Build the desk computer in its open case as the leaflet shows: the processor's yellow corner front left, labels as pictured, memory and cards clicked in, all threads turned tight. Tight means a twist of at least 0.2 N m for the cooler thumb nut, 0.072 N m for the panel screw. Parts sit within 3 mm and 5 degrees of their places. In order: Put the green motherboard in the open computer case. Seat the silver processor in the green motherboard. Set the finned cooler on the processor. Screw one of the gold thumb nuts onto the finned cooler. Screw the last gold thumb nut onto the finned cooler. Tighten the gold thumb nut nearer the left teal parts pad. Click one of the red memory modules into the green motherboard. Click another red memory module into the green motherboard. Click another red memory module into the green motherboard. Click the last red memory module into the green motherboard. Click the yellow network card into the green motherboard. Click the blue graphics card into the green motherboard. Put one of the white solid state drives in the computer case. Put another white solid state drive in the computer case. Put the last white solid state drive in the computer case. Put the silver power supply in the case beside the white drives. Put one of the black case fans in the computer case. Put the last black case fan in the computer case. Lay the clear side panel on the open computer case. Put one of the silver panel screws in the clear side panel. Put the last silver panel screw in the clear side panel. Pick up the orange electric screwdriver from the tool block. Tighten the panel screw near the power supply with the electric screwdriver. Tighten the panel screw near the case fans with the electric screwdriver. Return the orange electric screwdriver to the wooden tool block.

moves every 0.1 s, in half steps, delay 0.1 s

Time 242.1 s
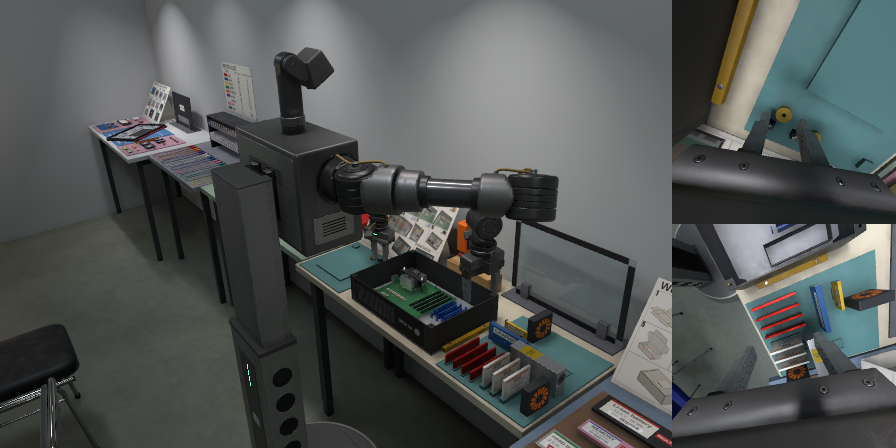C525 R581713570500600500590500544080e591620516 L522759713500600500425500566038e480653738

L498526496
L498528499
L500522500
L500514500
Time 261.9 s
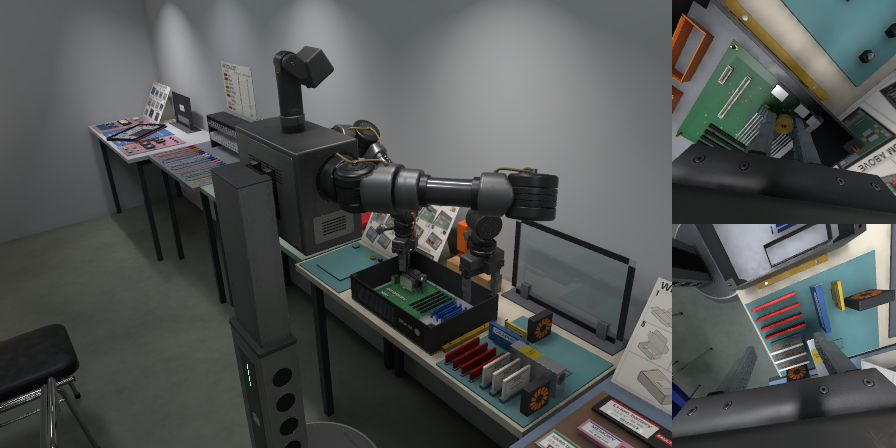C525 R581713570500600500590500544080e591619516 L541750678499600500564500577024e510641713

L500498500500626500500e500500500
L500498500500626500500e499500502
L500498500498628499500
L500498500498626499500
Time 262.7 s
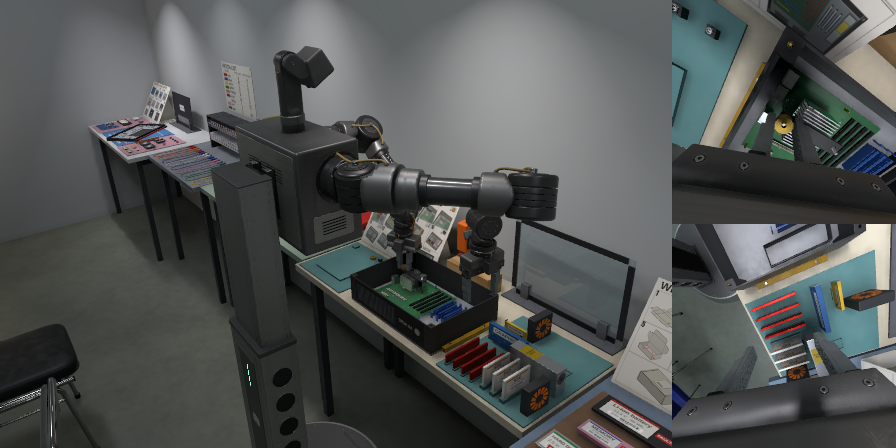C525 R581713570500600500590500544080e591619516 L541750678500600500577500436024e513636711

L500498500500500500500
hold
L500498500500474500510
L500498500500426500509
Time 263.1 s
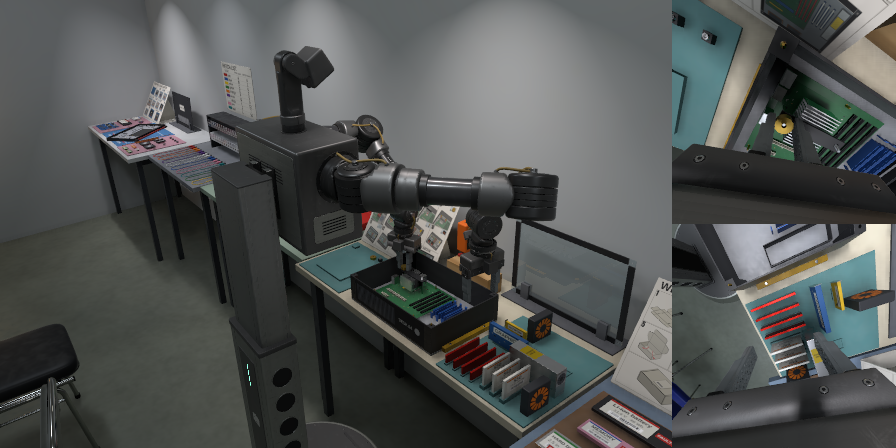C525 R581713570500600500590500544080e591619516 L541750678500600500577500436024e513636711

L500498500500390500500
L500498500500376500500
L499502502500374500500
L500502500500374500500e487528508
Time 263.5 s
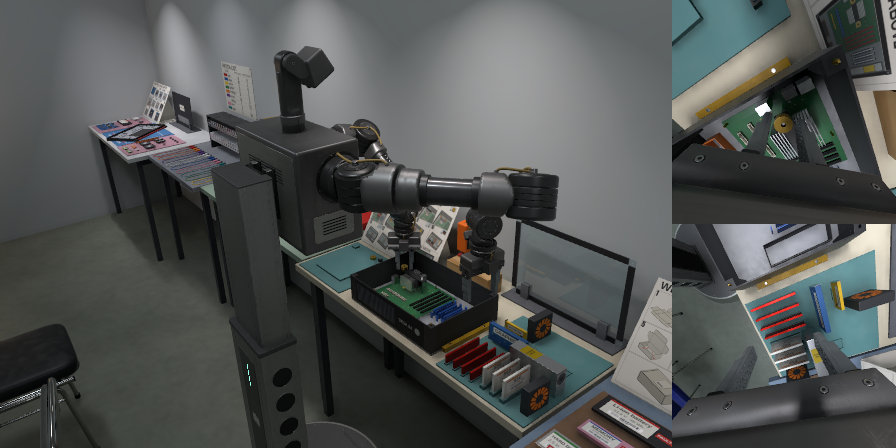C525 R581713570500600500590500544080e591619516 L542750678500600500600500496033e510641714

L500500500502374501500
L498500499502374501500
L498500499500374500500
L500500500500374500500
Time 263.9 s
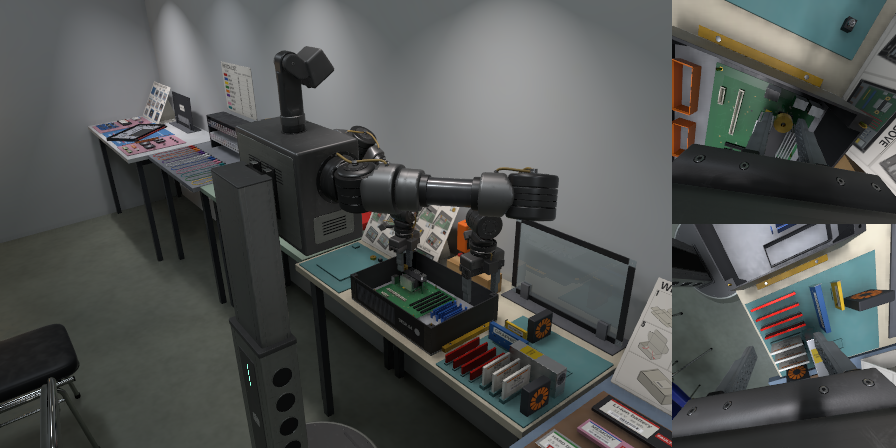C525 R581713570500600500590500544080e591619516 L541750678500600500565500576033e507647716

L499500502500374500500
L498502499500374500500
L500500500500374500500
L500500500500374500500e497512498
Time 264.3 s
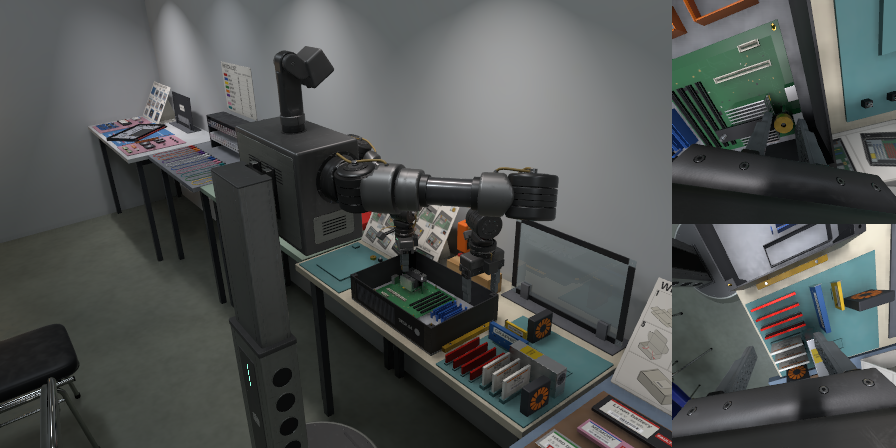C525 R581713570500600500590500544080e591619516 L541750678500600499471501596033e502656717

L500500500502374501500
L500500500502372501500e501500498
L498500499500374500500e499500502
L500498500500376500500e502496501
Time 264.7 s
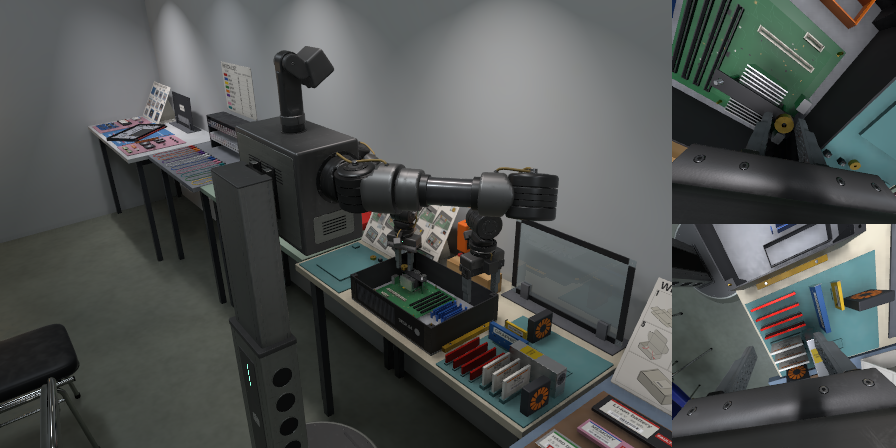C525 R581713570500600500590500544080e591619516 L541750678500600500407500538033e502657717

L500500500500374500500e500498500
L500500500500374500500e501500498
L500500500500372500500e500498500
L500500500500374500500e497504501
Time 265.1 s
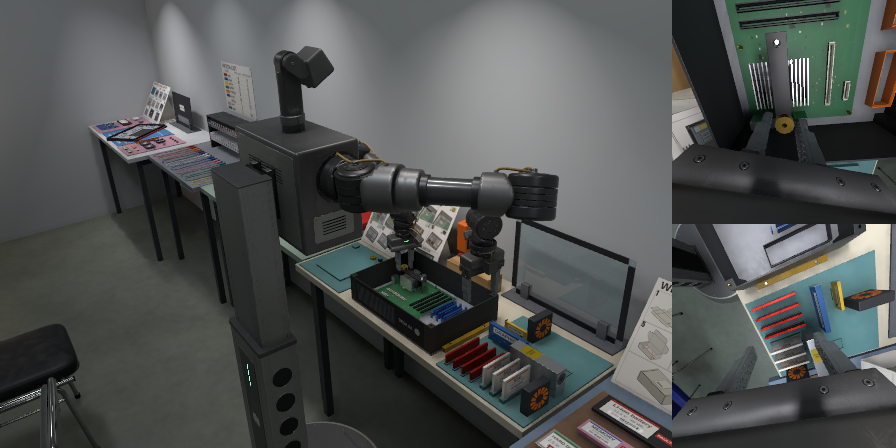C525 R581713570500600500590500544080e591619516 L541750678500600500412500452033e502656717

L500500500500374500500e500500500
L497500501500374500500e500500500
L500498500500372500500e500500500
L500500500500374500500
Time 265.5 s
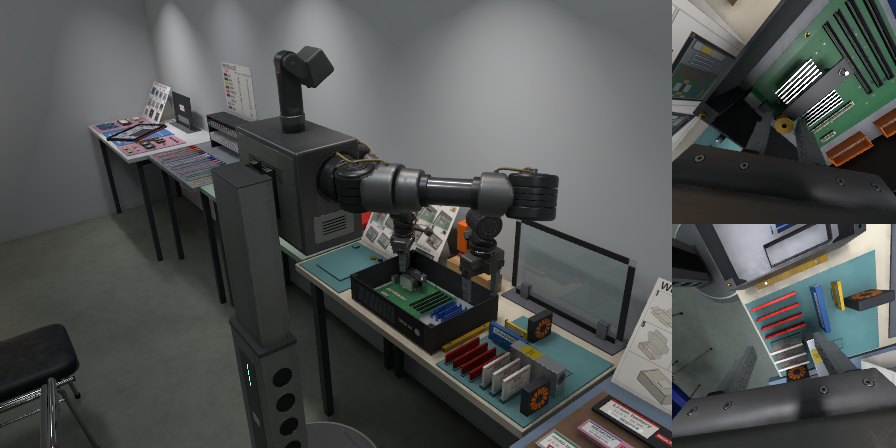C525 R581713570500600500590500544080e591619516 L541750678500600500483500402033e502657717

L500500500500428500482
L497502501500522500500e504490501
L500500500500594500500
L500500500500622500500
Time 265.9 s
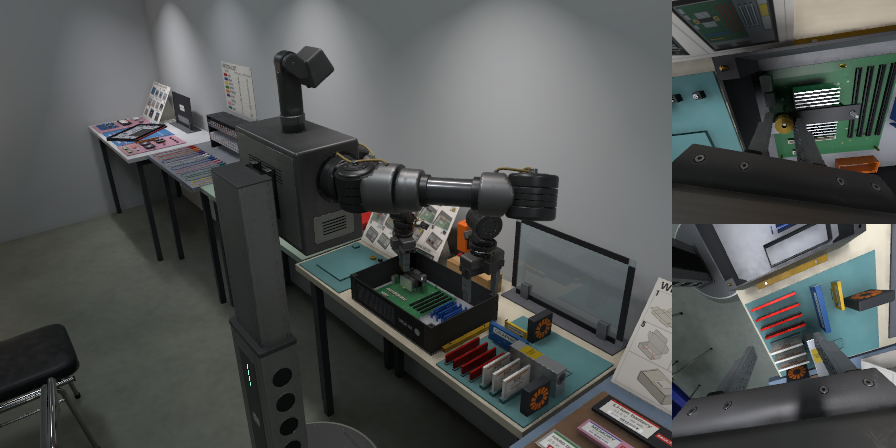C525 R581713570500600500590500544080e591619516 L541750678500600500516500401025e501658717

L500500500500626500500
L500500500500628500500e521464494
L500500500500628500500
L500500500500626500500
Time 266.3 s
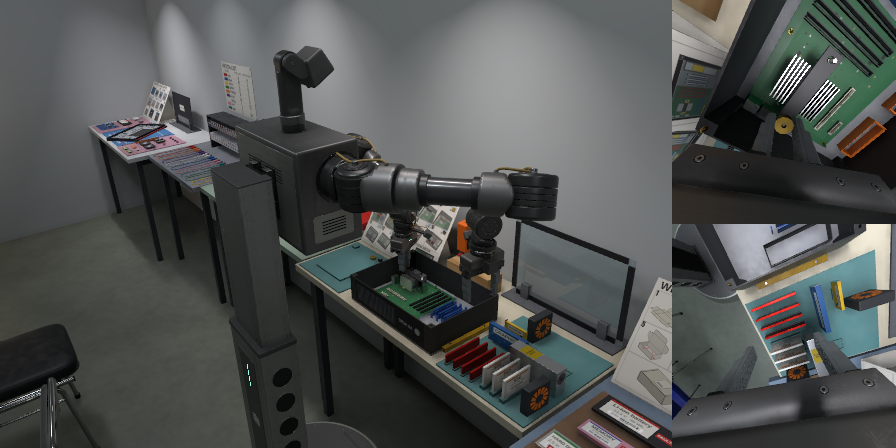C525 R581713570500600500590500544080e591619516 L541750678500600500434500425024e505651717

L500500500500626500500
L500500500500624500500e521466487
L502500501500626500500
L502500501501626498500e515476488
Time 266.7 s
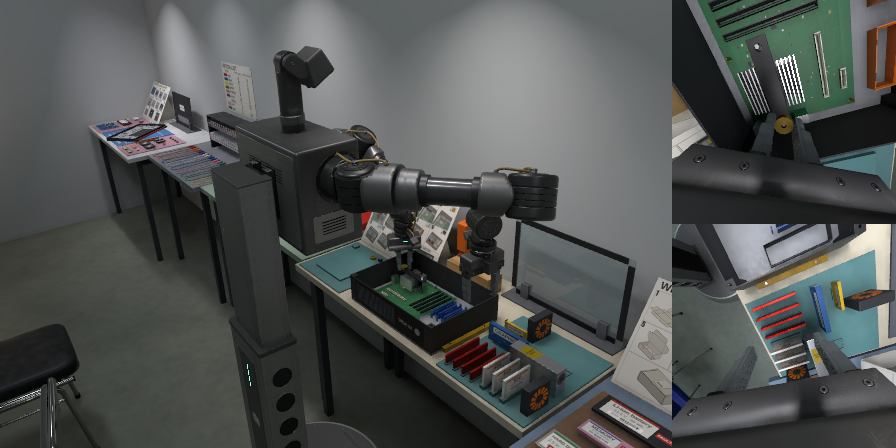C525 R581713570500600500590500544080e591619516 L541750678500600499400500504024e508645715

L502500501501628498500e506488494
L502500501501626498500e500498500
L502500501500626500500e500500500
L502498501500628500500e500500500
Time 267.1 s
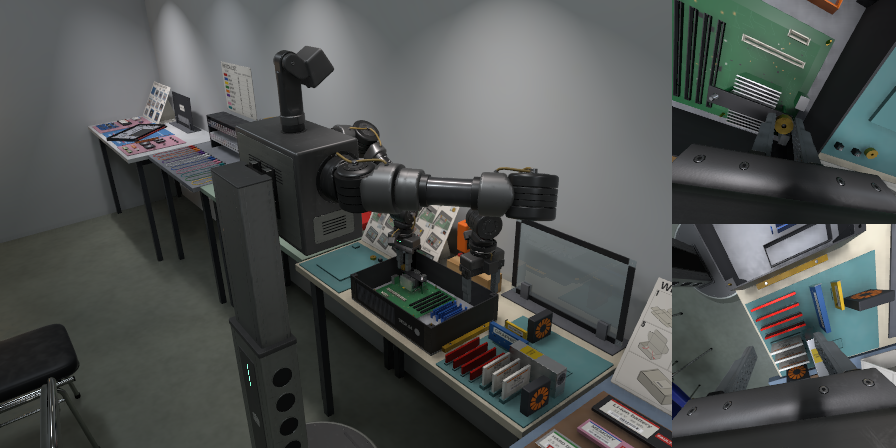C525 R581713570500600500590500544080e591620516 L541750678500600500449500586024e510641714

L502498501500628500500e500498500
L502498501498626499500e498500503
L502498501498626499500e503494499
L502498501498626499500e504494498
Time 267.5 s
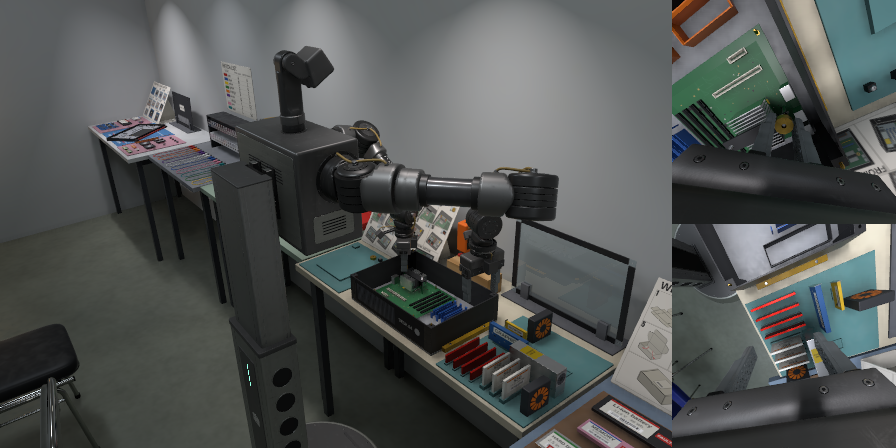C525 R581713570500600500590500544080e591619516 L541750678499600500525500597024e510641713

L502498501500628500500e500498500
L502498501500626500500e499500502
L500498500498628499500e499500502
L500498500498626499500e498500503
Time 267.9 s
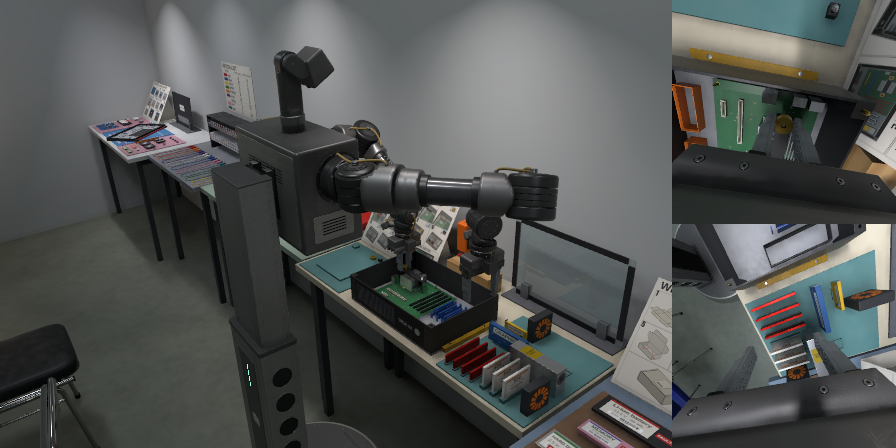C525 R581713570500600500590500544080e591619516 L541750678499600500595500531024e511641713

L501498498500624500500
L500498500500626500500
L500498500500600500500
L500498500500552500500
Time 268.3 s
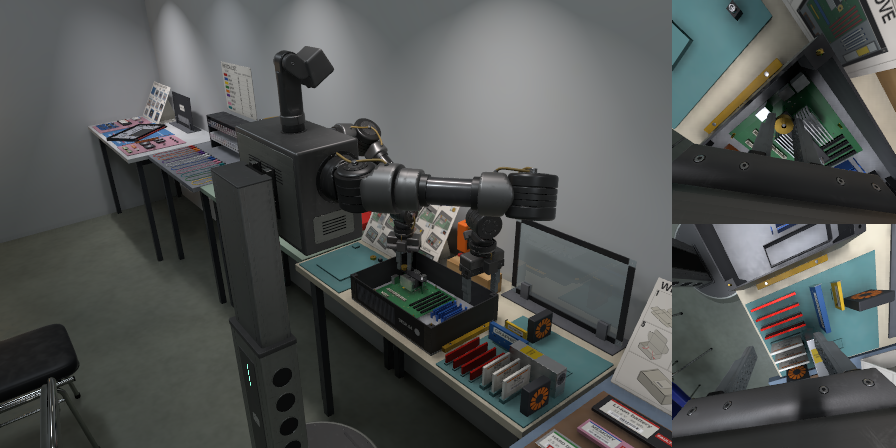C525 R581713570500600500590500544080e591619516 L541750678500600500585500447024e513637711

hold
hold
hold
hold
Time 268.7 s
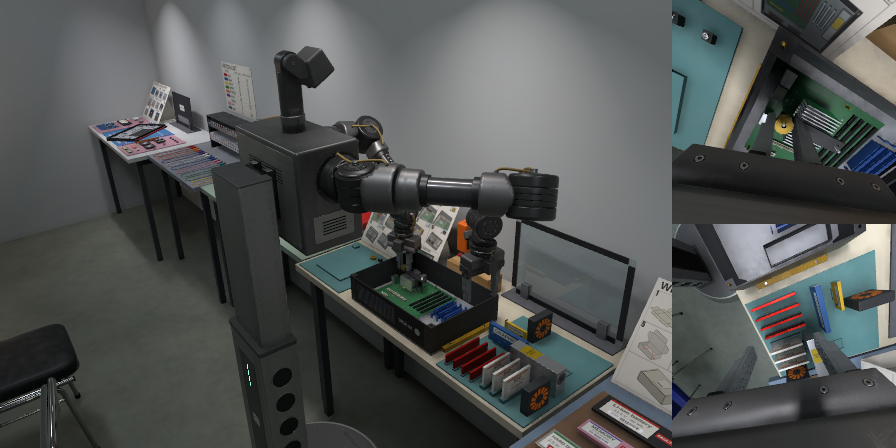C525 R581713570500600500590500544080e591619516 L541750678500600500577500436024e513637711

hold
hold
L500496500
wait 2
L500496500500500500510
L500496500500500500509
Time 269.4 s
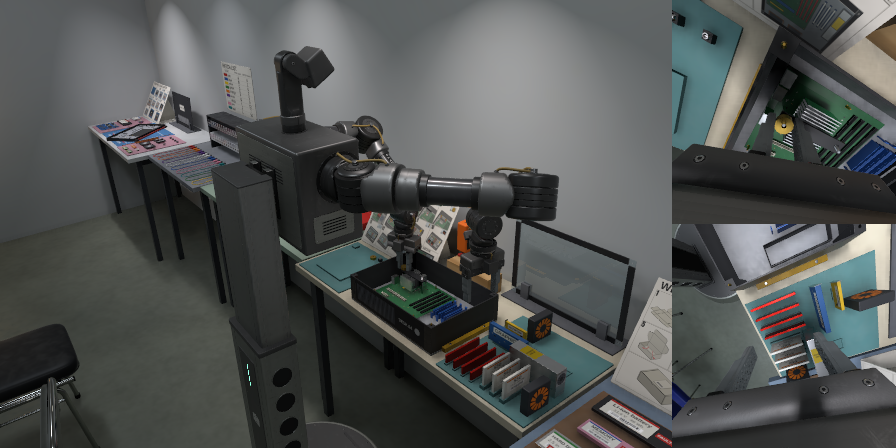C525 R581713570500600500590500544080e591619516 L541750678500600500577500436024e513637711

hold
hold
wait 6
L500502500
hold
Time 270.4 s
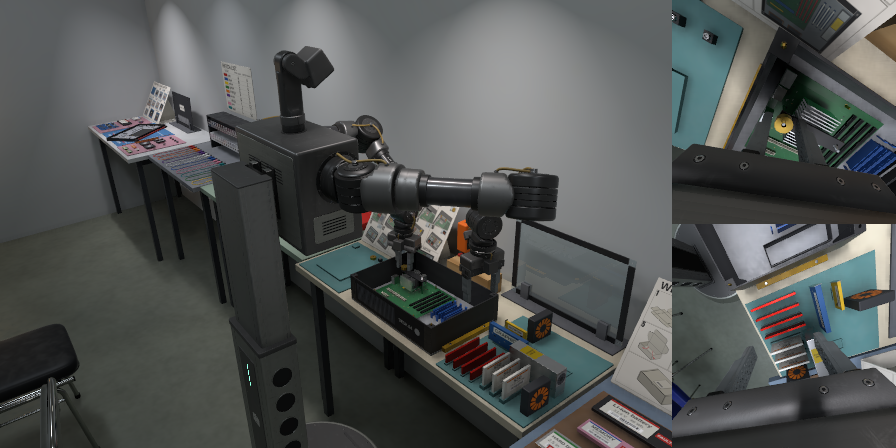C525 R581713570500600500590500544080e591619516 L541750678500600500577500436033e513637711

hold
hold
L500484500
L498466503500492500500
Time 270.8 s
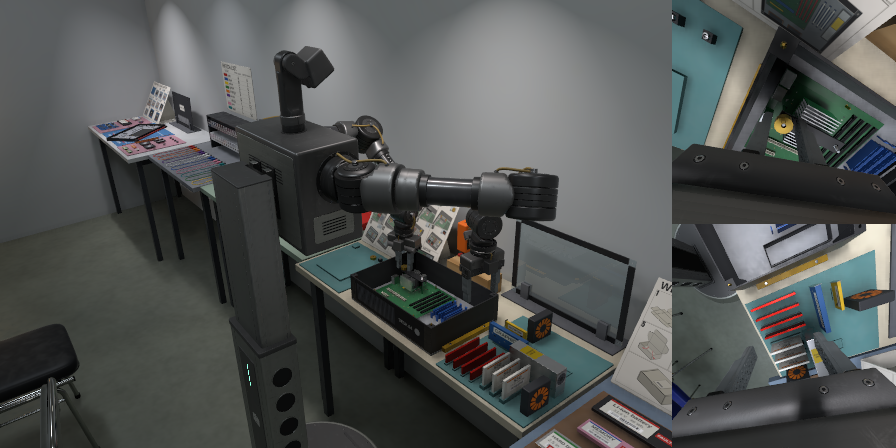C525 R581713570500600500590500544080e591619516 L541750678500600500577500436033e513637711

L491452518500458500500
L481454533500422500500
L479468542500408500500
L481486540500408500505
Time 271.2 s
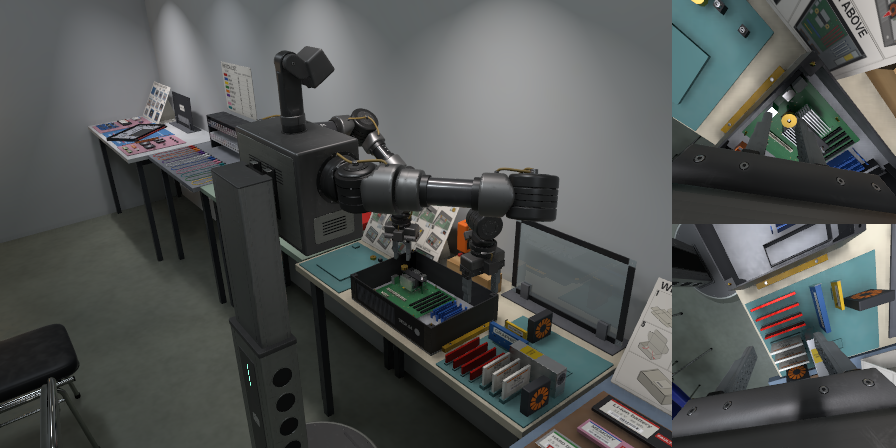C525 R581713570500600500590500544080e591619516 L539741683500600500595500468033e510632717

L479498539500406500500
L479502542500398500500
L478504543500396500500
L478506543500398500500
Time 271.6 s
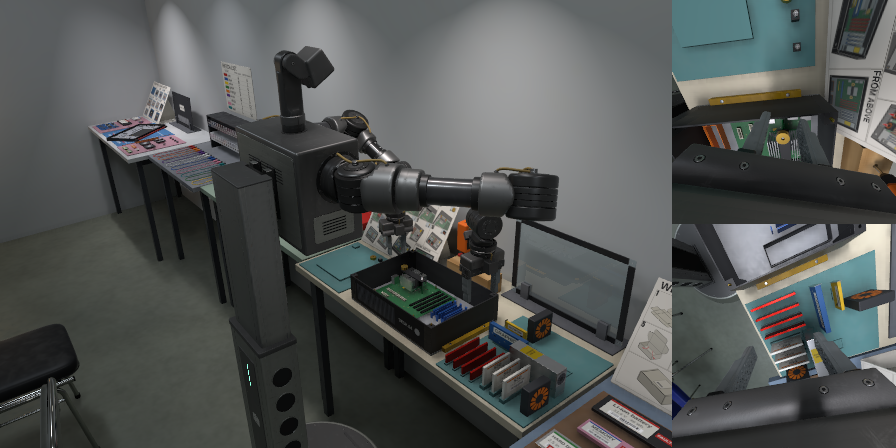C525 R581713570500600500590500544080e591619516 L535740691500600500594500535038e502635726

L478510543500398500500
L476516544500394500500
L477522545500392500500
L477524545500394500500
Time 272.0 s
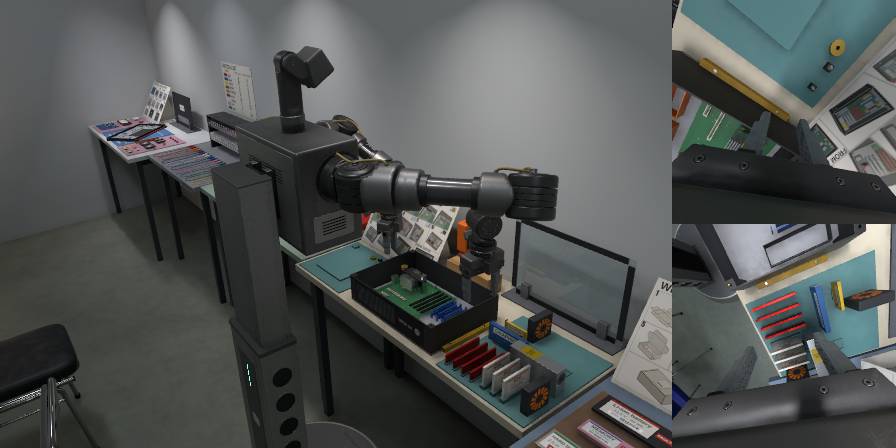C525 R581713570500600500590500544080e591619516 L530743700500600500545500589038e493640733

L478524543500396500500
L478524543500394500500
L478526543500396500500
L478526543500396500500e463522516
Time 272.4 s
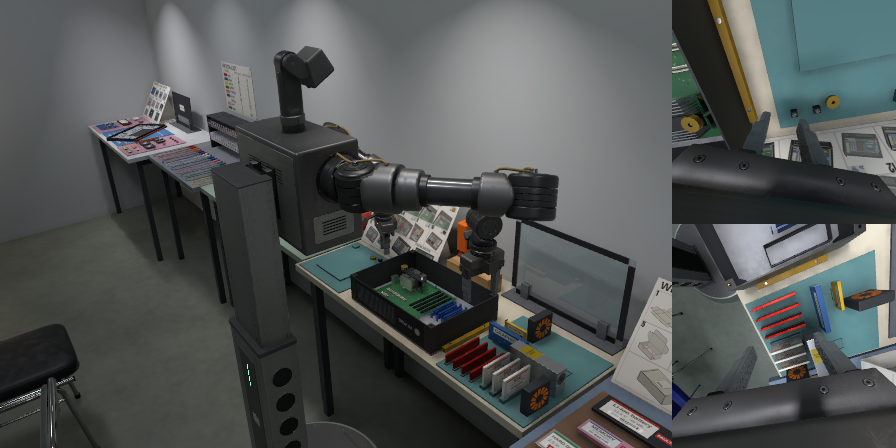C525 R581713570500600500590500544080e591619516 L526748709500600500473500596038e484647738

L477526545500396500500e464520514
L477524545500394500500e461526512
L477526542500394500500
L478526543500394500500
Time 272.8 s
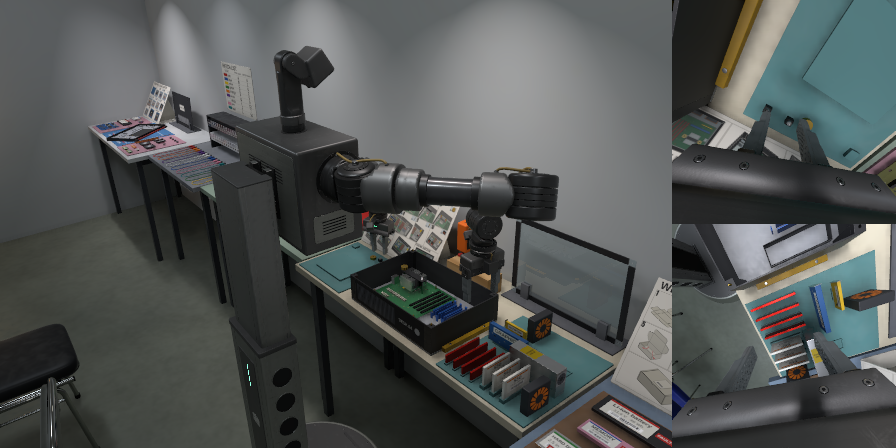C525 R581713570500600500590500544080e591619516 L521754719500600500410500544038e473654741

L478524543500398500500
L479522542500404500500
L483518532502422501500
L489512519500446500500
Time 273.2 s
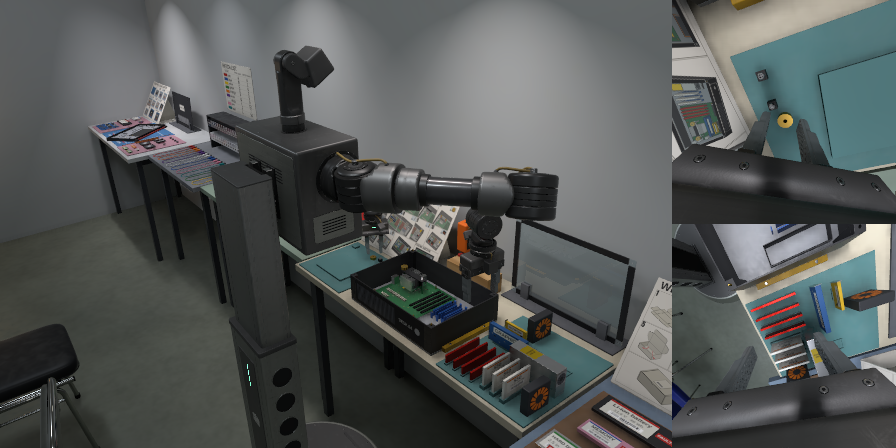C525 R581713570500600500590500544080e591619516 L517758726500600499401500485038e467658742

L495506511500472500500
hold
L500500500
hold
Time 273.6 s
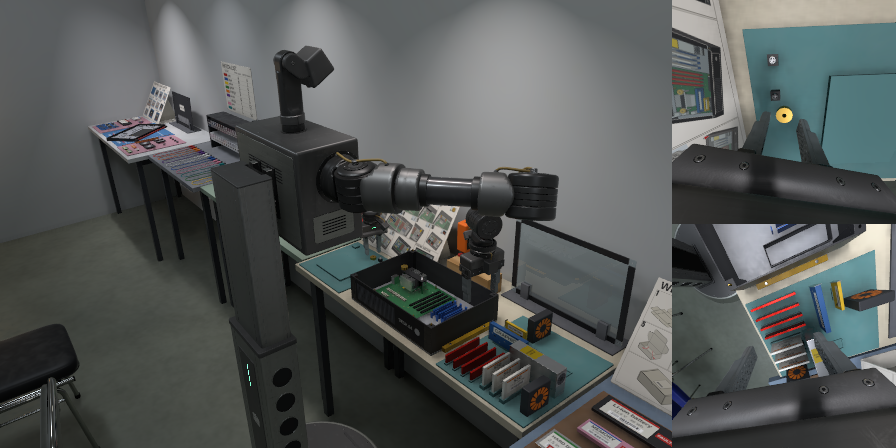C525 R581713570500600500590500544080e591619516 L516759728500600500406500467038e465660742

hold
L499508497
L501518496
L501526496
L501526498
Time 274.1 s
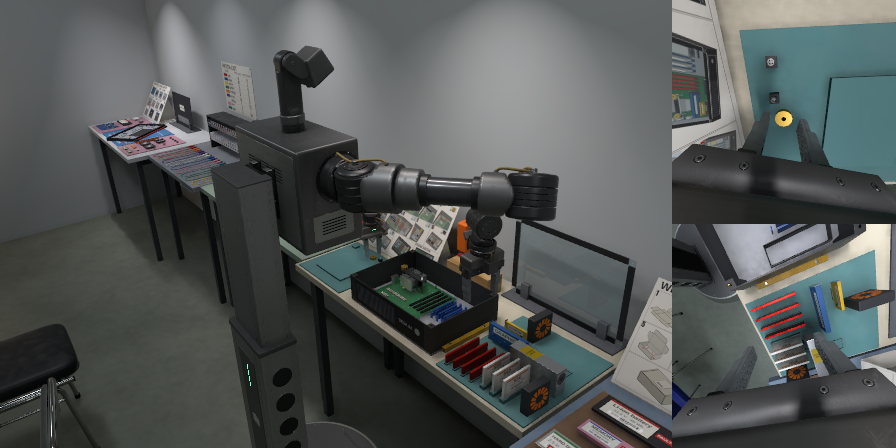C525 R581713570500600500590500544080e591619516 L516762728500600500405500468038e466661742

L501522498
L500514500
hold
hold
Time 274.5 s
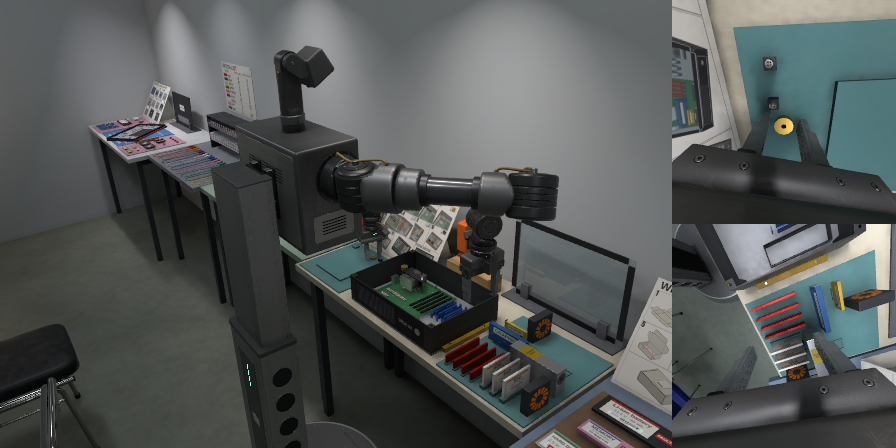C525 R581713570500600500590500544080e591619516 L516766727500600500405500468038e466663740

L500500500500500500462
hold
hold
hold
hold
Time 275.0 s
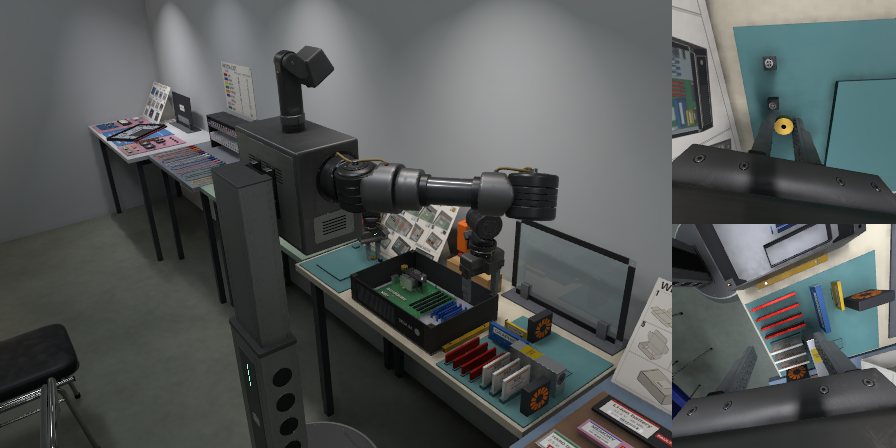C525 R581713570500600500590500544080e591619516 L516766728500600500405500468024e466663740

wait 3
L500464500
L500428500e492456526
L499406502e492444531
L498406499e492446526
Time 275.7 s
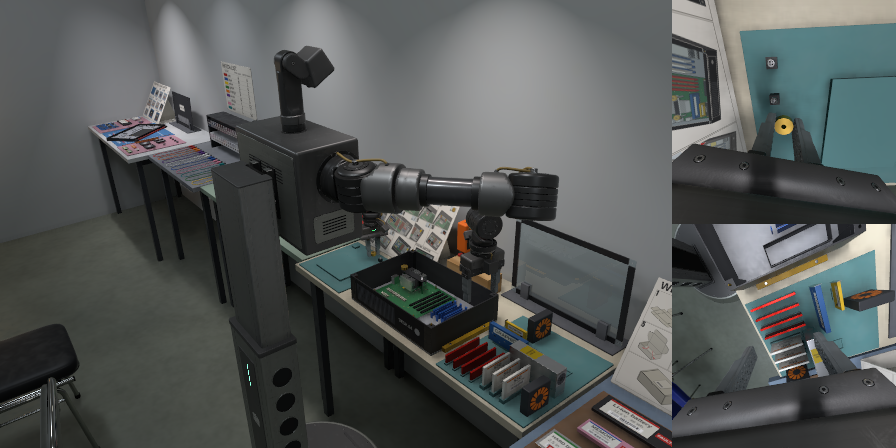C525 R581713570500600500590500544080e591620516 L516757728500600500405500468024e465657744

L500406500e496446521
L500412500e501436520
L500444500e507454512
L500478500e504478505
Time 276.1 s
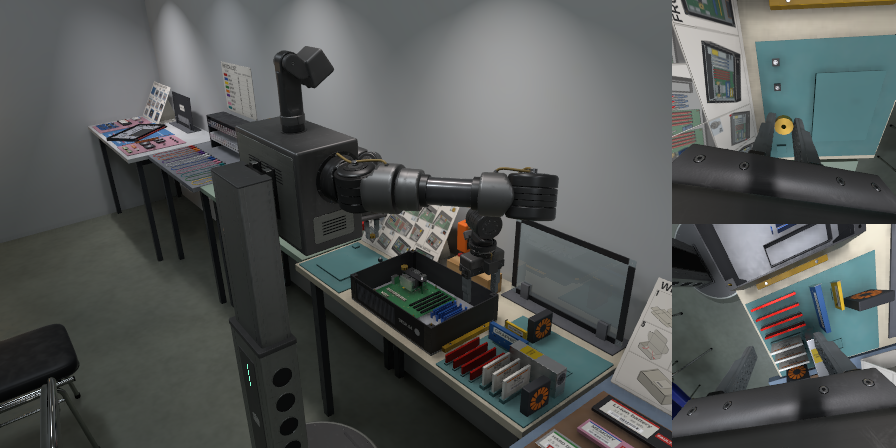C525 R581713570500600500590500544080e591619516 L516740728500600500405500468024e464648747

hold
hold
hold
L509500482500486500500e519498493
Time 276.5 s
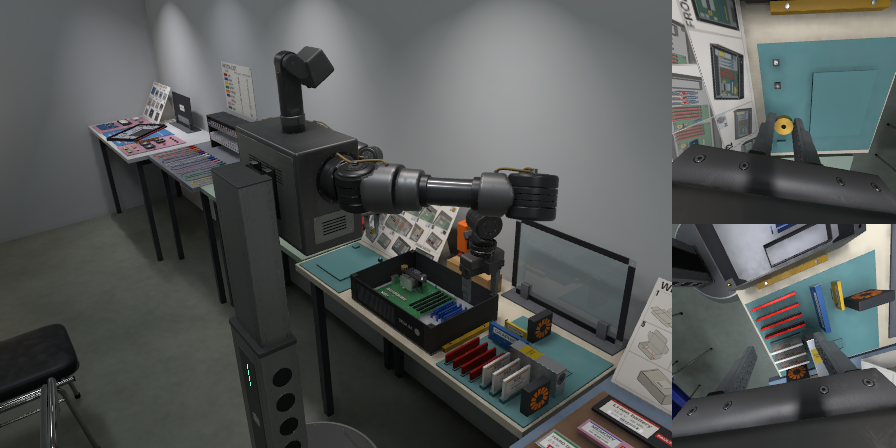C525 R581713570500600500590500544080e591619516 L516737728500600500405500468024e465645748

L523500458500470500500e538494487
L542500422500448500500e569490472
L557500396500428500500e589496456
L565498380502418501500e604496442
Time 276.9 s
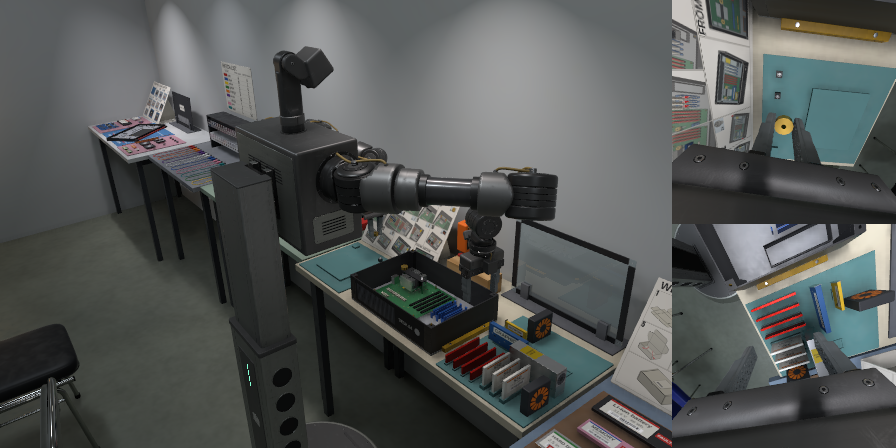C525 R581713570500600500590500544080e591619516 L520738720500600499414500450024e472644745

L565498380500414500500e606496431
L565500380500414500500e599500424
L565502380500414500500e595500415
L564512379500414500500e590510404
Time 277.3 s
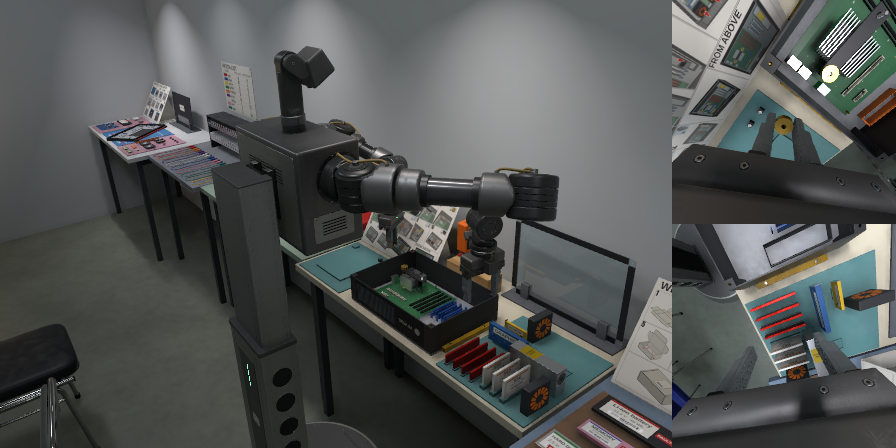C525 R581713570500600500590500544080e591619516 L534738696500600500456500410024e493643732

L563520384500414500500
L563526384498416499500
L560526389499420497500
L544524416501440498500
